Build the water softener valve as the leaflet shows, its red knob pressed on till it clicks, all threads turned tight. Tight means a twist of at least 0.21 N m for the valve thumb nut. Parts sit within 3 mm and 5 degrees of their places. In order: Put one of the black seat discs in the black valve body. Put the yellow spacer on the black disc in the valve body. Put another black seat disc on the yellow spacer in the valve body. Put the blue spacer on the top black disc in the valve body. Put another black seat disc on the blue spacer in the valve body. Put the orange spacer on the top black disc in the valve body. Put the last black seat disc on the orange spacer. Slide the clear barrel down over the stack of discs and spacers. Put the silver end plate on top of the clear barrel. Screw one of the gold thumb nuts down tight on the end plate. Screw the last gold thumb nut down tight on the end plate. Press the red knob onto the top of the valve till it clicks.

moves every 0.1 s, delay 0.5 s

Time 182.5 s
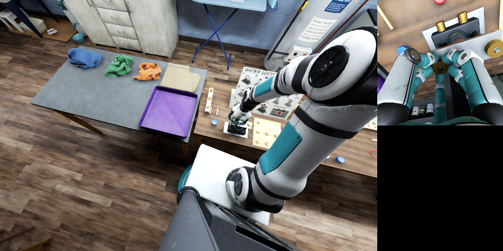C567 R573684337501600500496500400022t500481646i518494646m511515646r489515646l482494646e562535284

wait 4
Ri484504491m488487490r511488491l516504491
Rt500511494i486504492m489488491r510489492l514504492
Rt500505498i494502497m495495497r505495497l507502497
R501500499501499500500t500499500i500501500m500500501r499500500l500499500
R501500499501497500500i501500500m500501500l499500500
R501499499500496500500t500499500r499500500l499499500
R500498499500490500500t500499500i501499500m500501499r500501500
R500498499499480499500t500498499i502499499m501501499r500502499l499499499
R500498499499465498500t500497499i502499499m502502499r499502499l498499499
R500498499498451497500t500498500l498500500
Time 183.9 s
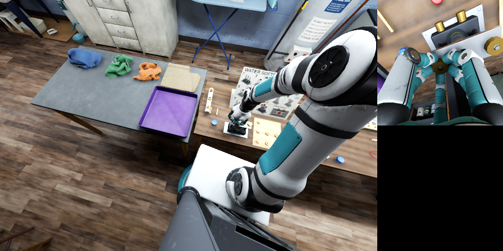C567 R574684337501600501497501400025t500480646i519494646m512516647r488517646l481493646e562535284

R501498498498444498500m501501500
R501499498497443498500i501499501r500501501l499500501
R500499498496442498500t500499501i502499501m500501501r500501501l499500501
R500499499495442499500r499501501l499500501
R500499499495442499500l499500500
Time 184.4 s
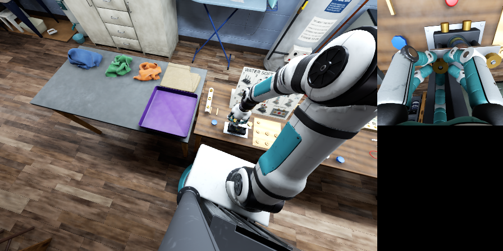C567 R573684337504600499547498412030t500477645i521493645m514519646r487519645l479492645e561535284

R500499499495443499500
R501499499495444500500l499500500
R501499499495446501500
R501499499495447501500m501500500
R500499499495448501500
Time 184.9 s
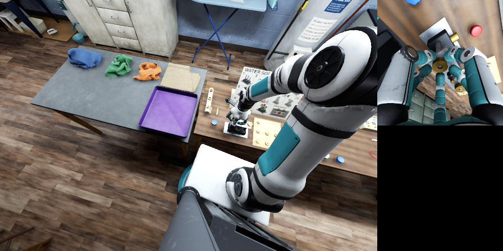C567 R573683337508600498600492501033t500475647i523493646m514520646r486520646l477493647e560535284

R500499499494448501500
R500499499494447501500
R501499499495447502500
R501499498495448502500
R501499498495448501500
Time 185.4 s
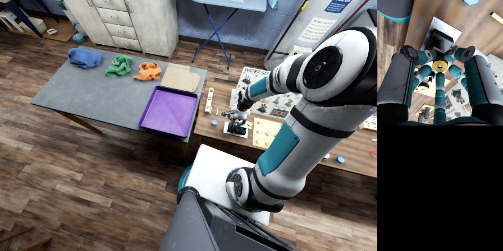C567 R574683337509600497551497586033t500475647i523492646m515520647r485520646l477493647e560535284

R500499499495447501500
R500499499495448501500
R500499499495448501500
R501499499494448501500
R501499499494447502500
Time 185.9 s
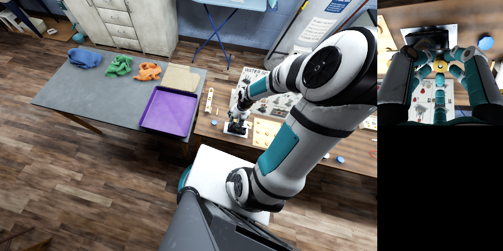C567 R574683337510599497456507589033t500475647i523492646m515520647r485520646l476493647e559535284

R500499499495447502500
R500498498495448501500
R501498498495448501500
R501499499495448502500
R501500499495448502500
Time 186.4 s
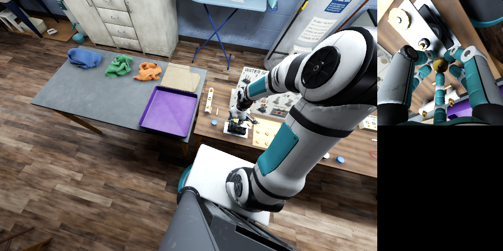C567 R574683337510599496401511511033t500475647i523492646m515520647r485520646l476493647e559535285

R500501498495448501500
R500501498495453501500
R501500499496462501500
R501500499498478501500
R501500498500492500500
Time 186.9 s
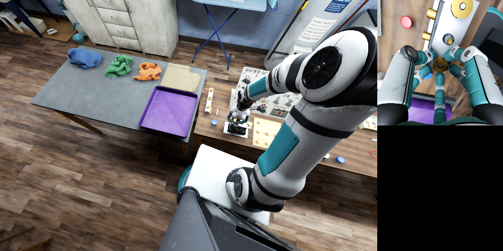C567 R574683337511599497436505423033t500475647i523492646m515520647r485520646l476493647e559535284

hold
hold
hold
hold
Rt500504500i498501500m498498500r502498500l503501500
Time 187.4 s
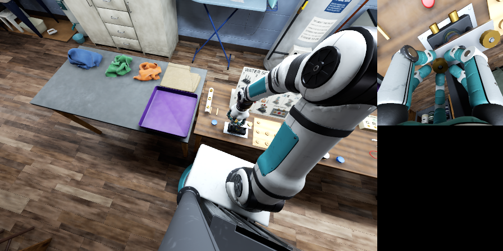C567 R574684337511599498488499401033t500475647i523492646m515520647r485520646l476493647e559535284

R500500499500501501500t500505500i496501500m497496500r503497500l505501500
R500500499500504500500t500505500r503496500
R501499499501509500500t500505500i496501500m497496500r503496500l505502500
R501499499502521500500t500501500i496501500m497496500r503496500l501500500
R501500499504534499500t500502499i498501500m499499499r500499499l502500499
R500500499505544498500t500506497i494503497m495494496r504493496l509502496
R500500499505549499500t500511494i488505493m491489492r508487492l516504492
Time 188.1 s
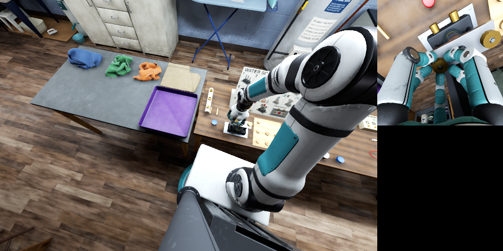C567 R573684337511599497485499401026t500479647i521493646m513517647r487518647l480493647e559535285

R501499499505552499500t500514492i483507489m488485489r510484489l519506489
R501499499505553499500r509484490
R500499499506553498500t500513493m489486490
R500498499506553498500i485507491
R500498499506553499500
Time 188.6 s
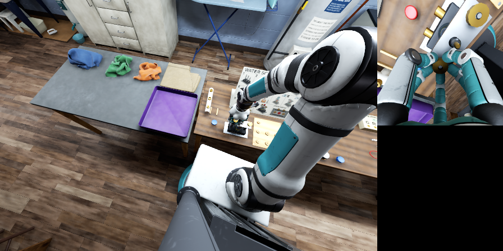C567 R573684337511599497428506431023t500481647i519493647m512516646r489516646l482494647e559536285

R501498499505553499500
R501498499505553498500
R500498499506552498500
R501498499506552498500
R501498499506553498500m491487492
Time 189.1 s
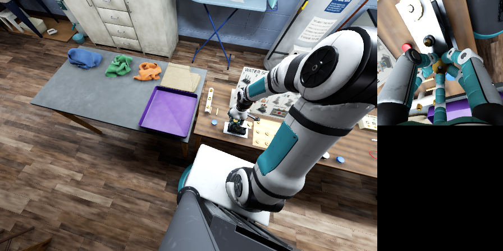C567 R573684337510599497404511524022t500481646i518493646m511515646r489516646l482494646e559536285

R501499499506553498500
R501499499506553499500
R501498499505553499500
R501499499505553498500i487508492r509483489
R501499499505553498500
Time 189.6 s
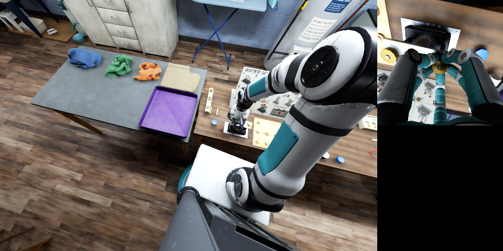C567 R573684337510599497468506595022t500481646i517493645m511515645r489516646l482494647e560536285

R501499499506552498500l518507488
R501499499506551498500
R501499499505550498500
R501499499505550498500m491485491l517508489
R501499499505551498500
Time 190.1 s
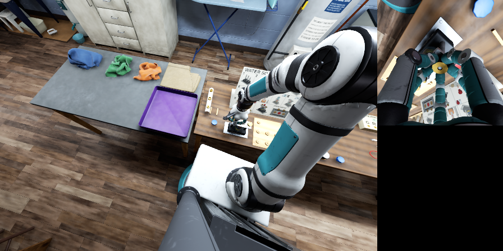C567 R573684337509600497562497578022t500482646i517494645m511516646r489516646l482494647e560536285

R501499499505551498500
R502499499505550498500
R502499499505550498500
R501499498505550498500
R501499498505549498500
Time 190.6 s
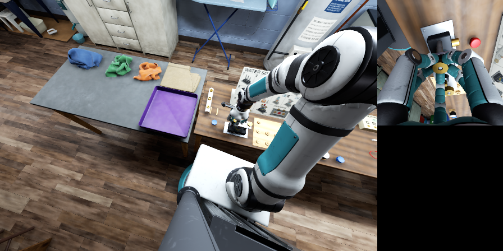C567 R573684337509600498599491493022t500482646i517494645m512516646r489516646l482494646e560536285

R501499498505543498500m489484489r509482488l516508490
R501499498504533499500
R501499498502518499500t500511494r508482489
hold
hold
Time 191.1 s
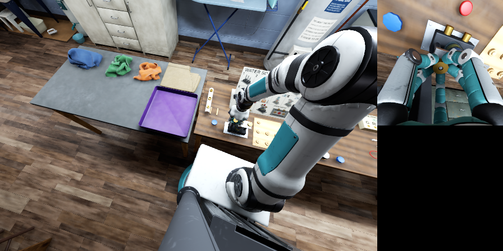C567 R573684337510599498552493415022t500482646i518494645m512516647r489516646l482494646e560536285

Rt500510495i487506493m490486491r508484491l514507492
Rt500505498i494503497m495493496r503492496l507503497
R501498498499498500500t500499500i500500499m501500500r500500501l500500501
R501497498499494500500i501500500r500501500l499500500
R501497498499486500500m500501500r500501500
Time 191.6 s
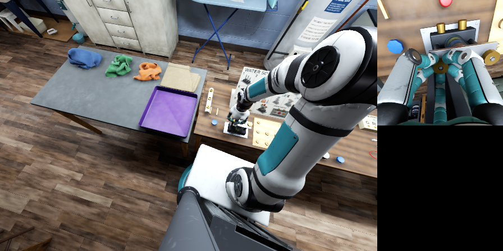C567 R573684337510599498523496403022t500482646i518494646m512516647r489516646l482494646e560535285

R501497498498476500500t500500499i501500500m500501500r500500499l500501499
R501498499496465501500t500499499i502499499m501502499r499501499l499500499
R500499499495455501500t500497499i503499500m502503500r498503499l497500499
R501499499495451501500m502502500r498503499
R501499499495450502500t500498500i501500500r499502500
R501499499495450502500t500499501m501501500
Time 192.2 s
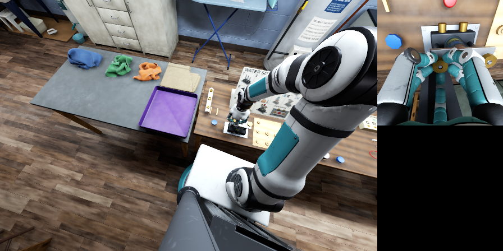C567 R574683337510599498543494410026t500479647i520494646m513517647r488518647l480493647e559535284

R500499498495449501500t500499501i501500501r499500501l499499501
R500499498495448501500
R500499499495448502500t500499500
R501499499495448502500
R501499499495447501500
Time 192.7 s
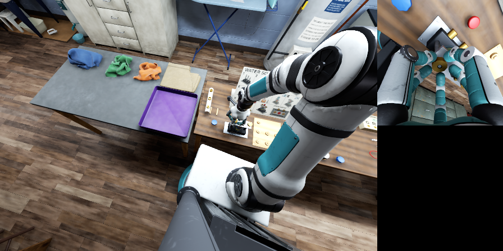C567 R574683337510600498597490479032t500477646i522493646m515520647r486520646l477493646e560535284

R501499499495447501500
R500499499494448501500
R500499499494448501500
R500499499495448502500
R501499498495448502500
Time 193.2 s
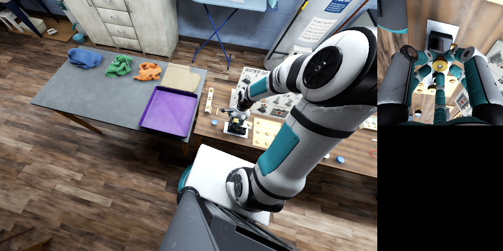C567 R574683337510600498571495570034t500475646i523493647m515520647r485520647l476492647e559535284

R501499498495448501500
R501499499495448501500
R500499499494448501500
R500499499494448501500
R501499499495448502500
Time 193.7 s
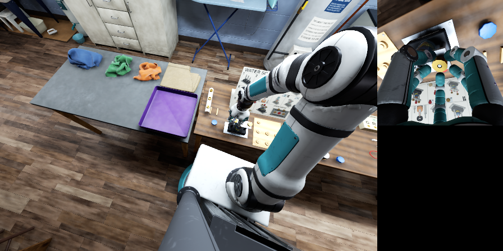C567 R573683337510599497481505598034t500475646i523493647m515520647r485520647l476492647e560535284

R501499499495448502500
R501499498495448501500
R500499499495447501500
R500499499495447502500
R501499498495448502500
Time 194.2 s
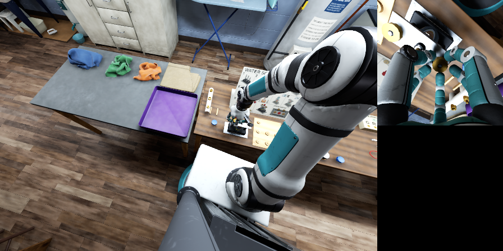C567 R574683337510599496408511538034t500475646i523493647m515520647r485520647l476492647e559535284

R501500498495448501500
R500501499495448501500
R500501499495452501500
R501500499496458501500
R501500498497471501500
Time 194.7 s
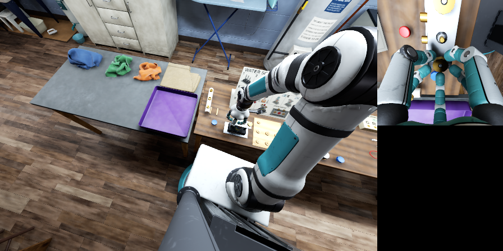C567 R574683337510599497418507443034t500475646i523493647m515520647r485520647l476492647e559535284

R501500498499487501500
hold
hold
hold
R500499499500500500500
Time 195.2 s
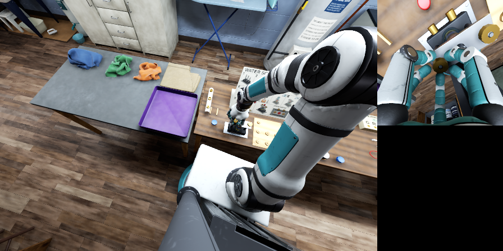C567 R573684337511599497485499401034t500475646i523493647m515520647r485520647l476492647e559535285

Rt500501500i498500500m498498500r501498500l502501500
Rt500505500i495501500m497496500r503496500l505502500
R501500499500501500500m497496500r503496500
R501500499501504500500t500505500i495502500m497495500r503496500l505502500
R501500499501509500500t500505500i496502500m497496500r503496500l505501500
R500500499502521499500t500504498i493502496m495494496r504494496l507502496
R500500499503534499500t500508495i487505492m491489492r508488492l514503492
R501500498505544499500t500512492i482506488m488485488r510484488l518505488
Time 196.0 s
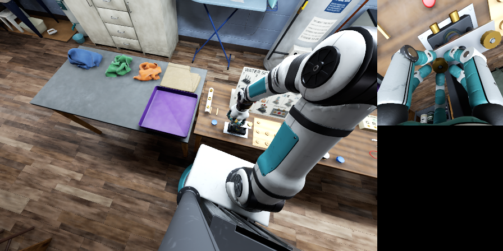C567 R573684337510599498487499401029t500478647i521493647m513518647r487518647l479493647e559535285

R501499499506550499500r509486490l517504490
R501499499505552498500t500511494m489487490
R501498499505553498500i484507490m490487491r509487491
R501498499506553498500
R501499499506553499500r509487492
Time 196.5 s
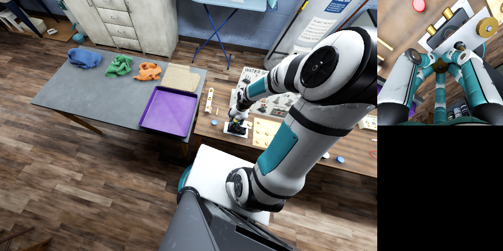C567 R573684337511599497450503413022t500481646i518493647m512516647r489516646l481495646e559536285

R501498499506552499500
R501498499505552498500
R501499499505553498500l518503490
R501499499506553498500
R501498499506553498500
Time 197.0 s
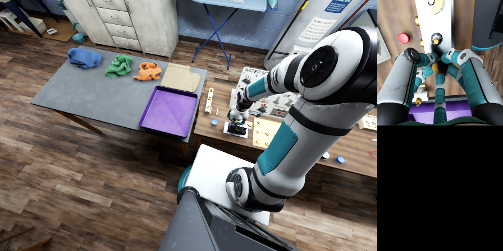C567 R574684337511599497401510494022t500481646i517493646m511515646r489515645l481495646e560536285

R501498499505553498500i485508491m490488492r509486491
R501499499505553498500
R501499499506553498500
R501499499506553498500
R501499499506552498500i486506492l519504489
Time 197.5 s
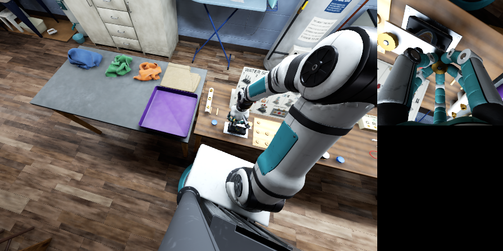C567 R573685337510599497442508581022t500481646i517493645m511515645r489515646l481495647e560536285

R501499499505552498500
R501499499505552498500
R501499498505552498500
R501499498506551498500
R501499498506550498500
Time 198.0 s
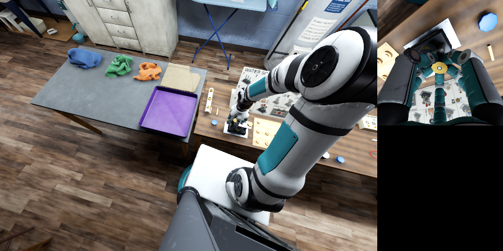C567 R573685337509600497537499593022t500481646i517494645m511515645r488515646l481494647e560536285

R501499498505550499500i486505493r511486490
R501499498505551499500
R501499498505551498500
R501499498505550498500
R501499499505550498500
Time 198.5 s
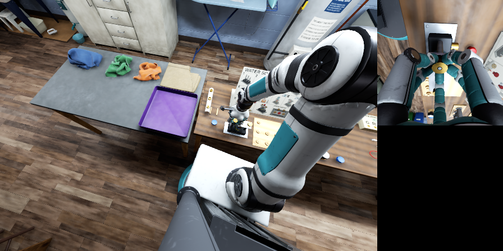C567 R573685337510600498597491522022t500481645i517495645m511516646r488515646l481494646e560536285

R501499499505549498500
R501499499504543499500
R501499499503533499500
R500499499502518499500i485505491r511486490
hold
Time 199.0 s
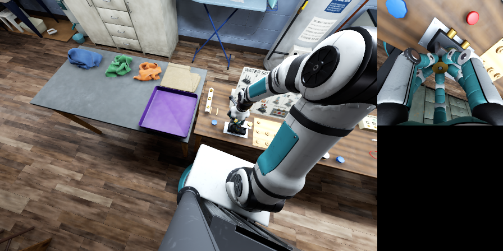C567 R574685337510600498574492433022t500481645i518494646m511516646r488515646l482494646e560536285

hold
hold
hold
hold
hold
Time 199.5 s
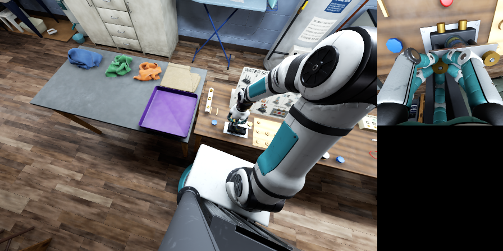C567 R573685337510599498524496403022t500482645i518494646m512516646r489516646l482495646e560536285

hold
Rt500507496i489503494m493491494r507491494l512502494
R500498499t500502499i497501499m498498499r502498499l503501499
R500498498500498500500t500499500i501500500m500501500r500501500l499500500
R500497498499495500500
R500497498498487500500t500499500m500500499r499500500l499499500
R500497499498477500500i500500499m500500499r499501499
R501498499497465501500t500498499i502499499m502502499r498502499l498499499
R501498499496455502500
R501499499495451502500l498500500
